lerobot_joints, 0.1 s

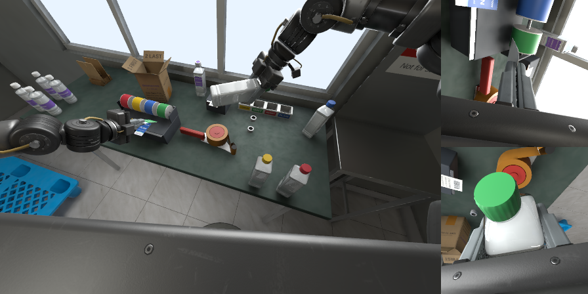R joints 109 22 -101 86 -60 27 57, 588 -67 1086, 1 45 -89, -96 -25 -14, 53. L joints 93 77 -116 133 -14 -39 8, 518 350 983, 79 -22 -57, 54 -16 82, 0. Torso joints 743. Base. Camera 120 6 1427, 56 4 -83, 6 -100 0
{"right_j1.pos": 108.6, "right_j2.pos": 22.1, "right_j3.pos": -101.0, "right_j4.pos": 85.9, "right_j5.pos": -60.2, "right_j6.pos": 27.0, "right_j7.pos": 56.8, "right_grip.pos": 48, "left_j1.pos": 92.6, "left_j2.pos": 77.4, "left_j3.pos": -116.1, "left_j4.pos": 132.6, "left_j5.pos": -14.0, "left_j6.pos": -38.9, "left_j7.pos": 8.0, "left_grip.pos": 0, "t1.pos": 742.8, "forward.pos": 0.0, "left.pos": 0.0, "turn_left.pos": 0.0}

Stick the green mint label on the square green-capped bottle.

{"right_j1.pos": 108.5, "right_j2.pos": 22.6, "right_j3.pos": -100.7, "right_j4.pos": 86.2, "right_j5.pos": -60.0, "right_j6.pos": 27.2, "right_j7.pos": 56.9, "right_grip.pos": 39, "left_j1.pos": 102.1, "left_j2.pos": 70.1, "left_j3.pos": -111.9, "left_j4.pos": 132.4, "left_j5.pos": -31.8, "left_j6.pos": -38.8, "left_j7.pos": 26.2, "left_grip.pos": 0, "t1.pos": 743.0, "forward.pos": -0.2, "left.pos": 0.0, "turn_left.pos": 0.0}
